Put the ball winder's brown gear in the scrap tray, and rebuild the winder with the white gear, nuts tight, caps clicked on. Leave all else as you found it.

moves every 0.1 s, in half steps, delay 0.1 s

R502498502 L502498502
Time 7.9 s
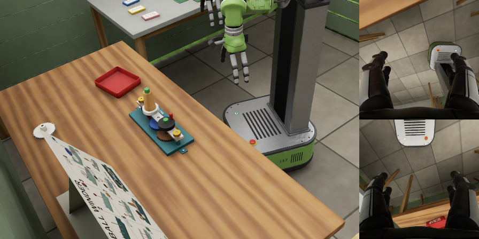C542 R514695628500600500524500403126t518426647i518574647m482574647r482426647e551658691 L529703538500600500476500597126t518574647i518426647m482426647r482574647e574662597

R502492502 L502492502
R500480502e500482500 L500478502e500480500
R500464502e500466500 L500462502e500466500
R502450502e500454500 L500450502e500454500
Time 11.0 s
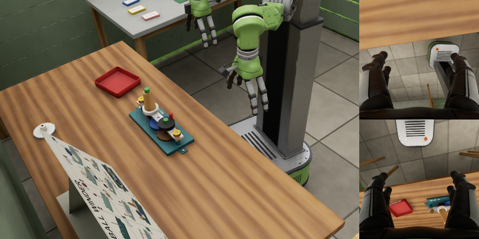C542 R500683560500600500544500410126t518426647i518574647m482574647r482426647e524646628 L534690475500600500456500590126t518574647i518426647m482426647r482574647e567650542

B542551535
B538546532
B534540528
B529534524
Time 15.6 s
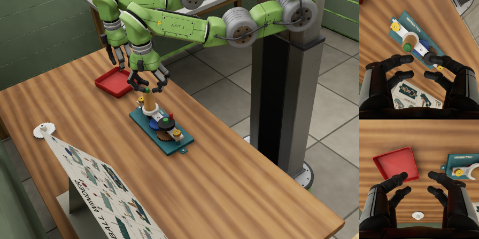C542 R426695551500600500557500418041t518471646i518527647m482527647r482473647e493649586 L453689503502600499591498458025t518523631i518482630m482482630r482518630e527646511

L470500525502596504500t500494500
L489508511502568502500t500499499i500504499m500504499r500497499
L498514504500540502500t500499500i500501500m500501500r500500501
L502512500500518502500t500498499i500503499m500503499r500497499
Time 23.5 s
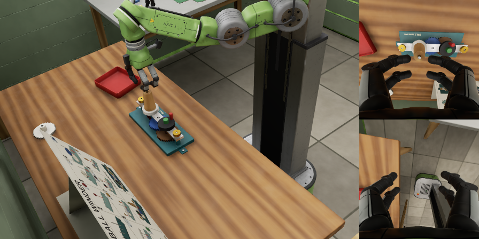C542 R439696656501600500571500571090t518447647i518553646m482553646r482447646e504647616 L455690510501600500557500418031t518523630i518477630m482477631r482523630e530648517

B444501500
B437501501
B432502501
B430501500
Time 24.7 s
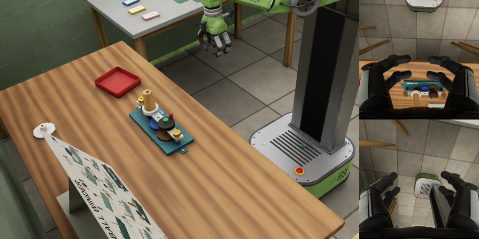C542 R498695694500600499571501571090t518447647i518553646m482553646r482447646e559647651 L513689548500600500557500418031t518523630i518477630m482477631r482523630e585648553

hold
hold
hold
hold
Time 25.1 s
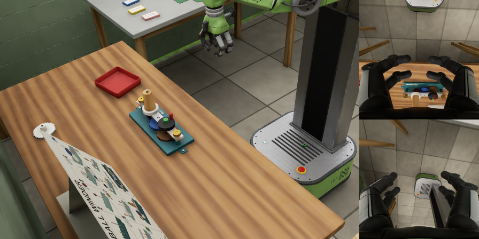C542 R497696694500600500571500571090t518447647i518553646m482553646r482447646e561647653 L513690547500600500557500418031t518523630i518477630m482477631r482523630e588648554

hold
hold
hold
hold
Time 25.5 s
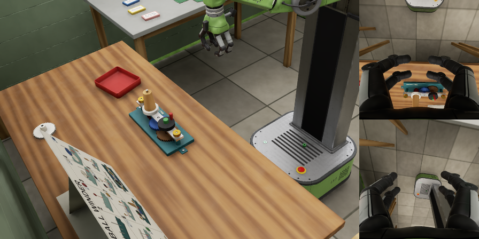C542 R498695694500600500571500571090t518447647i518553646m482553646r482447646e562647653 L514689548500600500557500418031t518523630i518477630m482477631r482523630e588648554

hold
Rt500499500i500501500m500501500r500499500
Rt500489499i500510499m500510499r500489499
Rt500472494i500528495m500528495r500472495
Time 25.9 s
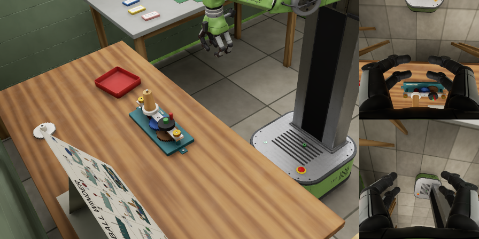C542 R498695694500600500571500571095t518444647i518555646m482555646r482445646e561647653 L514690548500600500557500418031t518523630i518477630m482477631r482523630e588648554

Rt500461486i500541487m500541487r500459487
Rt500465483i500538483m500538483r500462483
Rt500478486i500524486m500524486r500476486
hold
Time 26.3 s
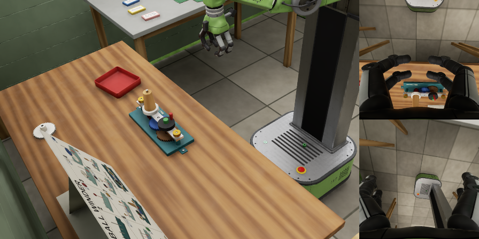C542 R498695694500600500571500571126t518405633i518598632m482598632r482402632e562647653 L514689548500600500557500418031t518523630i518477630m482477631r482523630e588648554

hold
hold
hold
hold
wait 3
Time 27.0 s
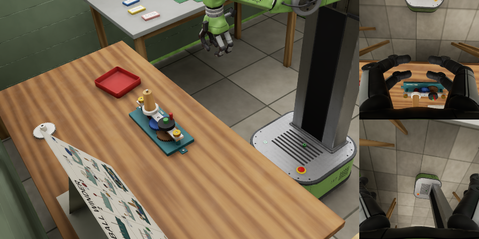C542 R498695694500600500571500571126t518399627i518602629m482602629r482399629e562647653 L514689548500600500557500418031t518523630i518477630m482477631r482523630e588648554

R505508487500498500500
R505522473500494500500
R509542449500488500500
R509558431500482502500 L504498500
R514572418500478500500
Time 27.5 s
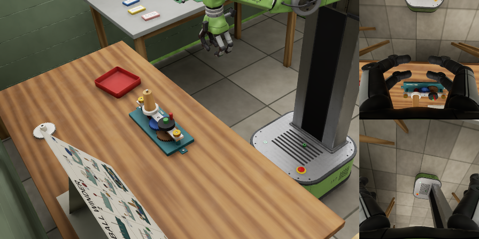C542 R499701687501600500566500575126t518399627i518602629m482602629r482399629e566652649 L514689548500600500557500418031t518523630i518477630m482477631r482523630e588648554

R511574414500478500500
R511576412500478502500
R511576412500478502500
R513576412498478502500
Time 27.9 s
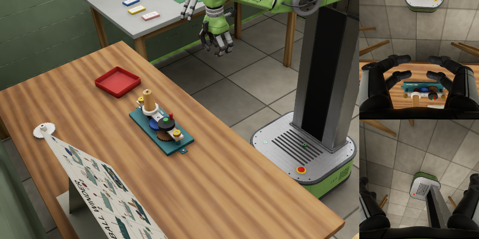C542 R500715672501600501555499583126t518399627i518602629m482602629r482399629e572657644 L514689548500600500557500418031t518523630i518477630m482477631r482523630e588648554

R511576412498478500500
R513576412498478500500
R511576412498478502500
R511576412498478502500
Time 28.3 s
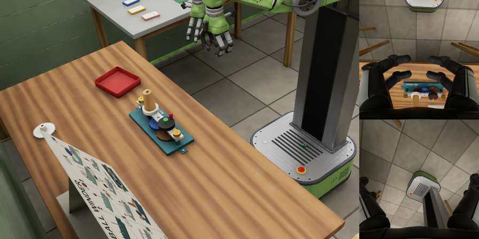C542 R502733652501600501540499592126t518399627i518602629m482602629r482399629e579664641 L514689548500600500557500418031t518523630i518477630m482477631r482523630e588648554

R513574412498478502500
R525564415498478502500
R542554417498478502500
R560540419498476502500
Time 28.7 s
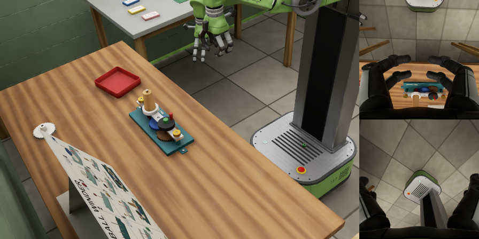C542 R506748634501600501525499597126t518399627i518602629m482602629r482399629e582668640 L514689548500600500557500418031t518523630i518477630m482477631r482523630e588648554

R576530422498476502500
R587526423498476500500
R589524423498476500500
R587522423498476500500
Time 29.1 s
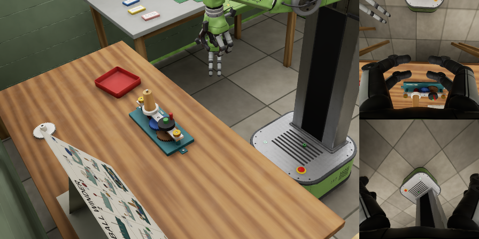C542 R519754620500600501510499599126t518399627i518602629m482602629r482399629e589668643 L514689548500600500557500418031t518523630i518477630m482477631r482523630e588648554

R587522423498476500500
R587524425498476498500
R587524425498476498500
R587522423498476498500
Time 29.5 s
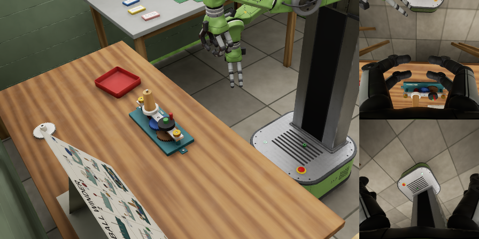C542 R537759604500600501493499600126t518399627i518602629m482602629r482399629e592669650 L514689548500600500557500418031t518523630i518477630m482477631r482523630e588648554

R586522421496476498500
R589522423496476498500
R589522427498478498500
R589518443498480498500
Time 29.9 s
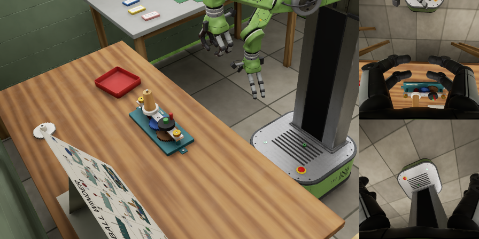C542 R554764589499600501476499597126t518399627i518602629m482602629r482399629e587671651 L514689548500600500557500418031t518523630i518477630m482477631r482523630e588648554

R589512465498482498500
R590506495498484498500
R590500519498486498500
R592498535500488498500
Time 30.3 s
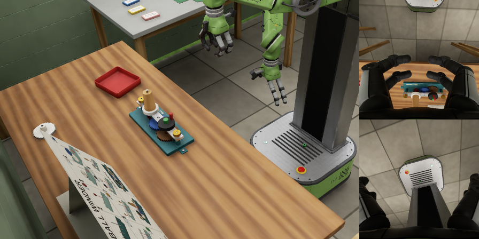C542 R574767582499600500462499593126t518399627i518602629m482602629r482399629e582672653 L514689548500600500557500418031t518523630i518477630m482477631r482523630e588648554

R592496537500490498500
R592498537500490496500
R592498537500490496500
R592496535500490498500
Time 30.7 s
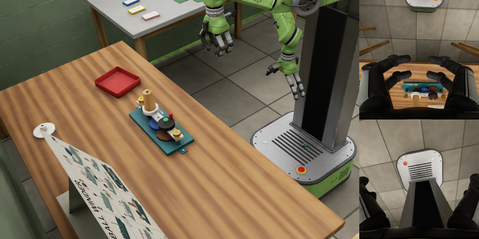C542 R593766589499600500455500589126t518399627i518602629m482602629r482399629e576671657 L514689548500600500557500418031t518523630i518477630m482477631r482523630e588648554

R592496537502490498500
R592498537502490498500
R592498537502490498500
R586496533502490498500
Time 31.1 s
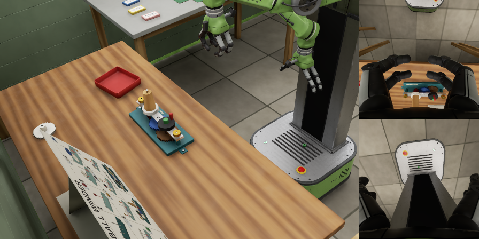C542 R611766597499600500449500586126t518399627i518602629m482602629r482399629e571672653 L514689548500600500557500418031t518523630i518477630m482477631r482523630e588648554

R575496526502490498500
R552498517
R529498509
R513498505
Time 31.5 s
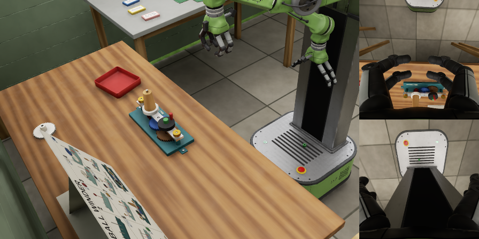C542 R624766602499600500444500583126t518399627i518602629m482602629r482399629e571673649 L514689548500600500557500418031t518523630i518477630m482477631r482523630e588648554

hold
hold
R502500500
hold
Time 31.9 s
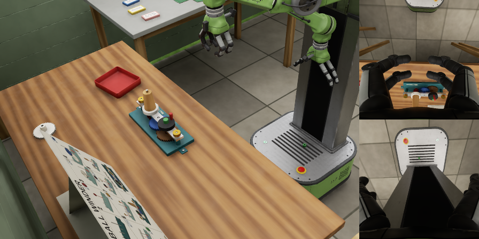C542 R625765602500600500444500583126t518399627i518602629m482602629r482399629e571673649 L514689548500600500557500418031t518523630i518477630m482477631r482523630e588648554

hold
hold
R502502500
Re491526509
Re489526509
hold
Re489526509
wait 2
R500500500 L502500500
R500506500 L502504500
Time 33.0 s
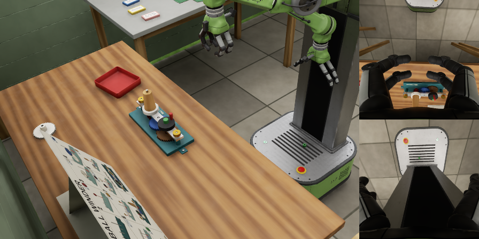C542 R625766602500600500444500583126t518399627i518602629m482602629r482399629e572673648 L514689548500600500557500418031t518523630i518477630m482477631r482523630e588648554

R502512500e498514502 L502512500e500514500
R502520500e498522502 L502520502e500522500
R502526500e498530502 L502526502e500530500
R502532500e498532500 L502530500e500532500
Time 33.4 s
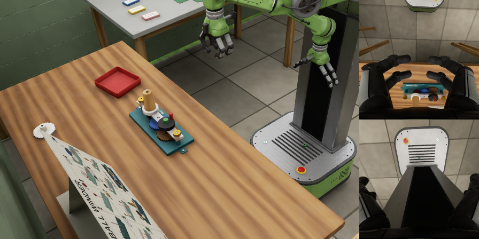C542 R625769602500600500444500583126t518399627i518602629m482602629r482399629e572677649 L514693548500600500557500418031t518523630i518477630m482477631r482523630e588652554

R502540502e498538500 L502538500e500540500
R502546502e500542500 L502544500e500544500
R502550500e500544500 L502550502e500548500
R502552500e502546500 L502552500e502550500
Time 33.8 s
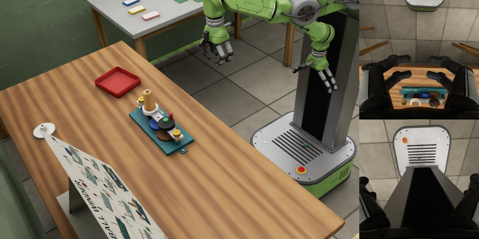C542 R625778602500600500444500583126t518399627i518602629m482602629r482399629e572685648 L514701548500600500557500418031t518523630i518477630m482477631r482523630e588661554

R502550500e500546500 L502550500e500548500
R500548500e498546500 L502546500e500546500
R500544500e498546502 L502544502e500546500
R502546500e498546500 L502546502e500548500
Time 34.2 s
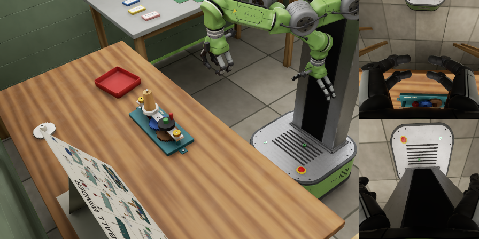C542 R624788602500600500444500583126t518399627i518602629m482602629r482399629e572695648 L514712548500600500557500418031t518523630i518477630m482477631r482523630e588670554

R502546500e500546500 L502544500e500548500
R502546500e500546500 L502544500e500546500
R502546500e498546502 L502544500e500546500
R502548500e498548500 L502546502e500546500
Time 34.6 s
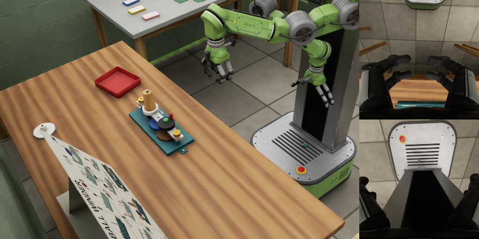C542 R625797602500600500444500583126t518399627i518602629m482602629r482399629e572704648 L514721548500600500557500418031t518523630i518477630m482477631r482523630e588680554

R500548500e498548500 L502548500e500548500
R500544500e498546502 L502544500e500546500
R502544502e498546500 L502544500e500546500
R502544502e498546500 L502542502e500546500
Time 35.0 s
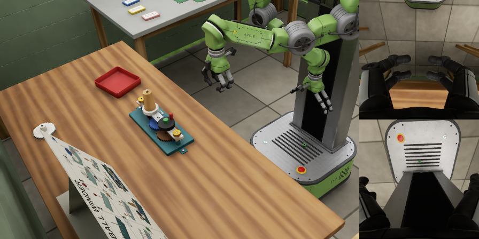C542 R624807602500600500444500583126t518399627i518602629m482602629r482399629e572714648 L514731548500600500557500418031t518523630i518477630m482477631r482523630e588689554

R502548500e500546500 L502546502e500548500
R502546500e500546500 L502544500e500546500
R502546500e500546500 L502546500e500546500
R500544500e498546502 L502544500e500546500
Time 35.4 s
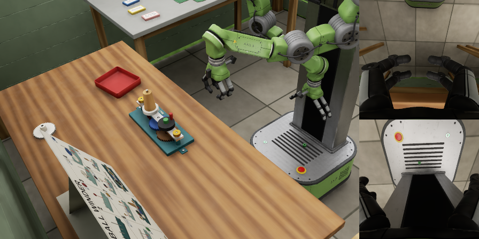C542 R625817602500600500444500583126t518399627i518602629m482602629r482399629e572724648 L514740548500600500557500418031t518523630i518477630m482477631r482523630e588699554

R500546500e498546502 L502546500e500546500
R500546500e498546502 L500544500e500546500
R502546500e500546500 L502546500e500546500
R502546500e500546500 L502546500e500546500
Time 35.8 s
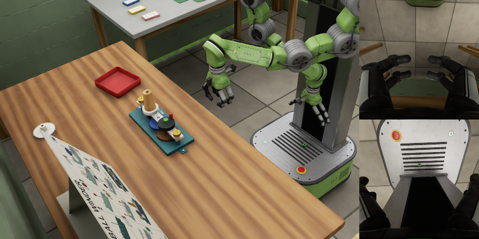C542 R625826602500600500444500583126t518399627i518602629m482602629r482399629e572733648 L514750548500600500557500418031t518523630i518477630m482477631r482523630e588709554

R502544500e498544500 L502542502e500546500
R502544500e498544500 L502542502e500546500
R500546500e498544500 L502544500e500546500
R500546500e498544500 L502546500e500546500
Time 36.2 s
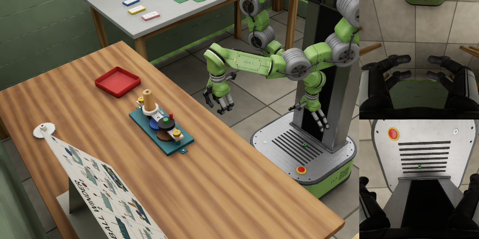C542 R625835602500600500444500583126t518399627i518602629m482602629r482399629e572743648 L514759548500600500557500418031t518523630i518477630m482477631r482523630e588718554

R500544500e498544500 L500542500e500544500
R502542500e498544500 L500542500e500542500
R502544502e498544500 L502544500e500544500
R502546500e500544500 L502544500e500546500
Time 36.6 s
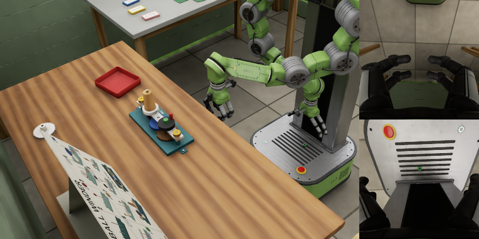C542 R625844602500600500444500583126t518399627i518602629m482602629r482399629e572752648 L514768548500600500557500418031t518523630i518477630m482477631r482523630e588727554

R500544500e498544500 L502542500e500546500
R500544500e498544502 L502542502e500544500
R500544500e498544502 L502542502e500544500
R502544500e498544500 L502542502e500544500
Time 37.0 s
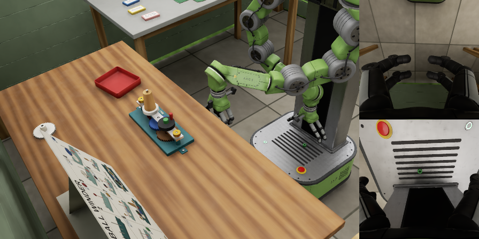C542 R625854602500600500444500583126t518399627i518602629m482602629r482399629e572761648 L514777548500600500557500418031t518523630i518477630m482477631r482523630e588736554

R502542500e498544500 L500542500e500544500
R502538500e498542502 L500538500e500542500
R500532500e496540502 L502532500e498538500
R500526500e496532502 L502524500e500530500
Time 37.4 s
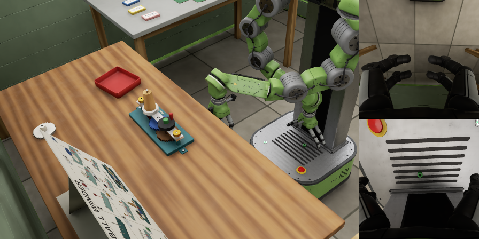C542 R625862602500600500444500583126t518399627i518602629m482602629r482399629e572770648 L514786548500600500557500418031t518523630i518477630m482477631r482523630e588745554

R500520502e498522502 L502518500e500522500
R500514502e500512500 L502512500e500512500
hold
hold
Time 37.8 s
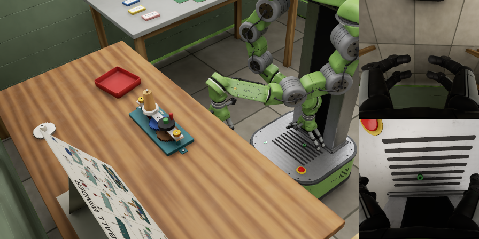C542 R625866602500600500444500583126t518399627i518602629m482602629r482399629e572773649 L514789548500600500557500418031t518523630i518477630m482477631r482523630e588748554

hold
Rt500501501i500499501m500499501r500500501
Rt500507507i500492506m500492506r500507506
Rt500517513i500482512m500482512r500517512
Rt500523516i500476515m500476515r500524515
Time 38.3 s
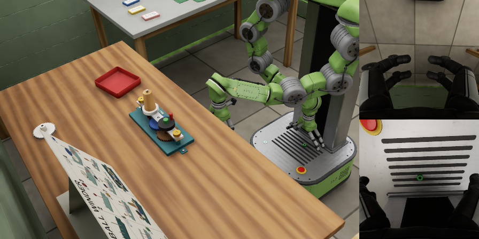C542 R625866602500600500444500583126t518403631i518598632m482598632r482402632e572773649 L514789548500600500557500418031t518523630i518477630m482477631r482523630e588748554

Rt500520513i500479512m500479512r500521512
Rt500512507
hold
hold
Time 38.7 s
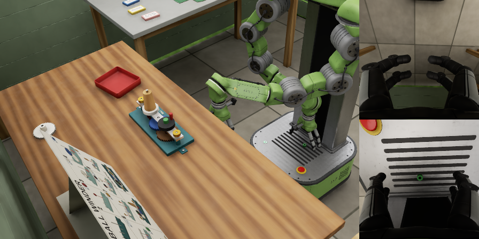C542 R625866602500600500444500583126t518425646i518576646m482576646r482424646e572773649 L514789548500600500557500418031t518523630i518477630m482477631r482523630e588748554

hold
R496500498498498500500t500505500i500493500m500493500r500506500
R492502497t500511500i500488500m500488500r500512500
R492506497t500511500i500488500m500488500r500512500
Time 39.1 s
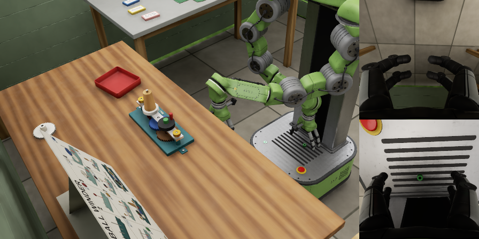C542 R624866602500600500444500583125t518429647i518570647m482570647r482429647e571773649 L514789548500600500557500418031t518523630i518477630m482477631r482523630e588748554

R494512499t500509500i500488500m500488500r500511500
R498516500t500506500i500488500m500488500r500511500
R500518500t500506500i500488500m500488500r500511500
R502518500t500506500i500488500m500488500r500511500
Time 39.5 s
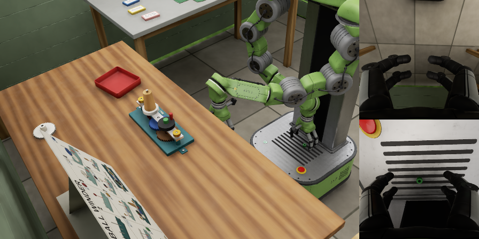C542 R623868602500600500444500583098t518441647i518555647m482555647r482444647e572773649 L514789548500600500557500418031t518523630i518477630m482477631r482523630e588748554

R500518498t500507500i500488500m500488500r500511500
R498518500t500507500i500488500m500488500r500512500
R500514500t500508500i500488500m500488500r500512500
R502508500t500509500i500488500m500488500r500512500
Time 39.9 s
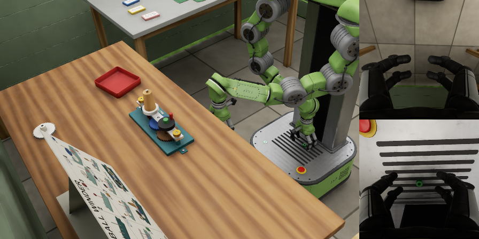C542 R623872602500600500444500583075t518450647i518541647m482541647r482457647e573774648 L514789548500600500557500418031t518523630i518477630m482477631r482523630e588748554

Rt500509500i500488500m500488500r500512500
R500502500t500509500i500488500m500488500r500512500
Rt500511500i500494500m500494500r500512500
Rt500512500i500495500m500495500r500506500
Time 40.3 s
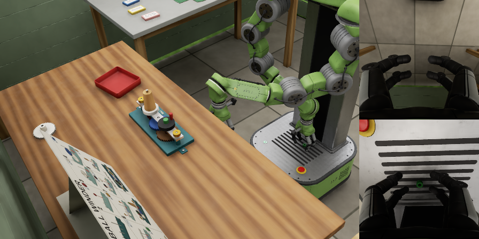C542 R623873602500600500444500583050t518461647i518527647m482527647r482471647e573774648 L514789548500600500557500418031t518523630i518477630m482477631r482523630e588748554

Rt500512500i500496500m500496500r500505500
Rt500506500i500499500m500499500
Rt500504499i500492498m500492498r500509498
Rt500503500i500499500m500499500r500501500
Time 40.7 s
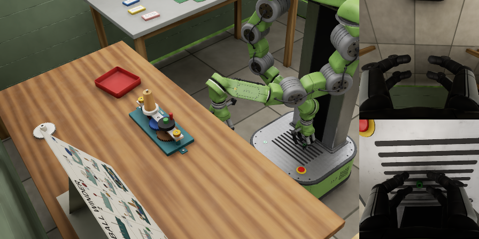C542 R623873602500600500444500583034t518473647i518523647m482523647r482478647e573774648 L514789548500600500557500418031t518523630i518477630m482477631r482523630e588748554

Rt500504499i500497499m500497499r500503499
Rt500509498i500491498m500491498r500508498
Rt500501500i500500501m500500501r500499500
Rt500500501i500503501m500503501r500496501
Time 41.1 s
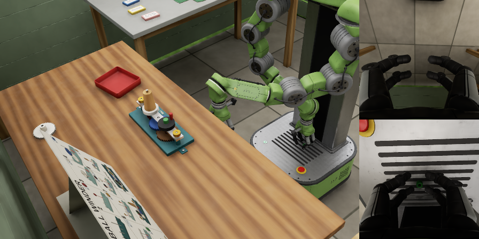C542 R623873602500600500444500583021t518480645i518517645m482517645r482484645e573774648 L514789548500600500557500418031t518523630i518477630m482477631r482523630e588748554

Rt500498501
hold
hold
hold
